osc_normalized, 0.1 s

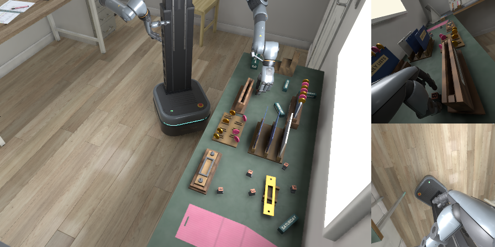R 250 -180 219, -10 91 -39, -20 -41 -89, 96, tips 17 -13 122, 29 106 123, 6 107 125, -18 107 121. L 658 240 30, -9 -14 -99, -97 22 6, 17, tips 17 -23 124, 26 -69 125, 6 -44 75, -13 -40 67. Base. Camera 1626 -486 1009, -64 21 -74, 29 96 2

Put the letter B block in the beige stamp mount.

[0.000, 0.000, 0.000, 0.000, 0.000, 0.000, -1.00, 0.000, 0.000, 0.000, 0.000, 0.000, 0.000, 0.000, 0.000, 0.000, 0.000, 0.000, 0.000, 0.000, 0.000, 0.000, 0.000, 0.000, 0.000, 0.82, 0.000, 0.000, 0.000, 0.000, 0.000, 0.000, 0.000, 0.000, 0.000, 0.000, 0.000, 0.000, 0.000, 0.000, 0.000]
